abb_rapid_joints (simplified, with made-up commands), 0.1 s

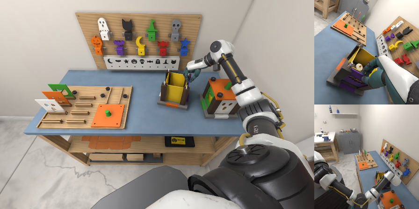R joints 27 58 84 85 -82 -45, 489 -486 167, 6 4 -100, 73 68 7, 0, tips 16 38 125, 27 52 125, 8 54 126, -9 41 57, -21 38 54. Torso joints 346. Base. Head -29 49. Camera 77 -44 642, 55 -31 -77, -48 -88 1
MoveAbsJ [26.9,58.1,83.9,84.8,-82.3,-45.0], v10, fine, tool0;
g_MoveTo 0.0;
Set_thumb [15.6,38.1,125.0];
Set_index [26.9,52.2,124.9];
Set_middle [8.2,53.9,125.8];
Set_ring [-9.3,40.6,57.4];
Set_little [-21.0,38.2,54.2];
Set_torso [345.9];
Set_base [0.0,0.0,0.0];
Set_head [-28.6,48.8];

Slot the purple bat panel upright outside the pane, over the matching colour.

MoveAbsJ [26.9,58.0,83.9,84.7,-82.3,-45.1], v10, fine, tool0;
g_MoveTo 7.7;
Set_thumb [15.5,34.1,125.0];
Set_index [27.9,58.2,124.8];
Set_middle [8.2,58.9,125.8];
Set_ring [-9.4,40.8,57.0];
Set_little [-20.6,39.0,54.0];
Set_base [-0.1,0.0,0.0];
Set_head [-28.7,48.6];
